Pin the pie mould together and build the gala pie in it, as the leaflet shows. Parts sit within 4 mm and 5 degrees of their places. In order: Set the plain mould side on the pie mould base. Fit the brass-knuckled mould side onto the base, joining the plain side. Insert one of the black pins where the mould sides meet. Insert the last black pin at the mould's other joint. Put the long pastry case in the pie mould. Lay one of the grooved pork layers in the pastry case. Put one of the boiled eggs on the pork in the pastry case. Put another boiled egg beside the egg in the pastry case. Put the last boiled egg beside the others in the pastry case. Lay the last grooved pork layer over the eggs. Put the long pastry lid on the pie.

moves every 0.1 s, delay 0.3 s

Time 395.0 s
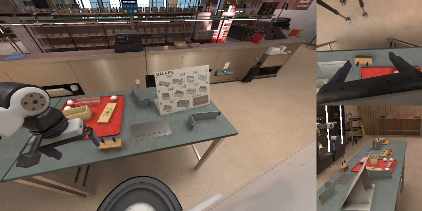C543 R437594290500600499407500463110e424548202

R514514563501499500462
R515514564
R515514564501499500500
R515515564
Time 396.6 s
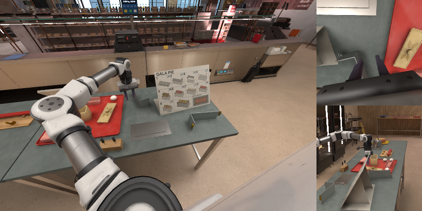C543 R460617390500600499410500457036e434559303

R502504516
hold
hold
hold
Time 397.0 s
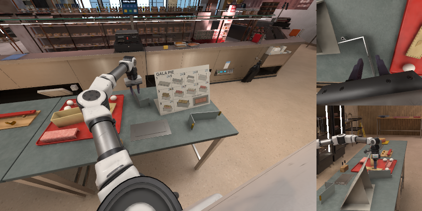C543 R464621407500600499410500456036e450564318

R499507500500499500482
R498514499
R497519499
R498518499
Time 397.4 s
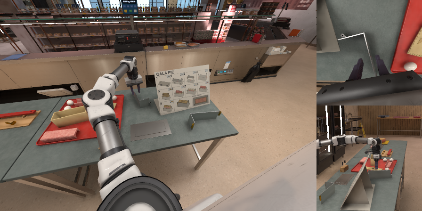C543 R464621409500600500410500456036e451565319

R499517500
R500515500
R500510500
hold
